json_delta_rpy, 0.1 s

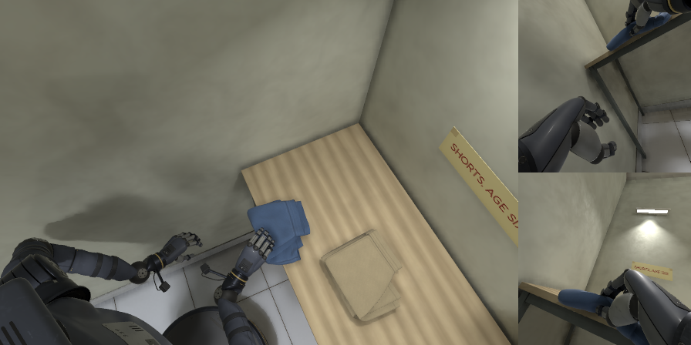R 501 41 819, 91 16 -39, 41 -19 89, 7, tips 16 37 125, 21 58 127, 3 59 127, -13 54 123, -31 59 112. L 339 243 662, 41 -19 -89, -91 0 -41, 36, tips 15 -21 124, 21 -72 126, 4 -72 125, -13 -73 122, -28 -75 109. Base. Camera 287 -238 1916, 32 34 -89, 60 -79 -9

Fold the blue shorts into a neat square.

{"right": {"position": {"x": 0.3, "y": -0.1, "z": -0.7}, "rotation": {"roll": -0.1, "pitch": -0.3, "yaw": -0.4}, "grip": 0.84, "thumb": {"thumb_x": 0.3, "thumb_y": -9.2, "thumb_z": -1.8}, "index": {"index_x": 0.1, "index_y": 7.8, "index_z": -1.7}, "middle": {"middle_x": 0.1, "middle_y": 3.7, "middle_z": -0.9}, "ring": {"ring_x": 1.3, "ring_y": 4.8, "ring_z": -1.5}, "little": {"little_x": 1.1, "little_y": 2.1, "little_z": -1.0}}}
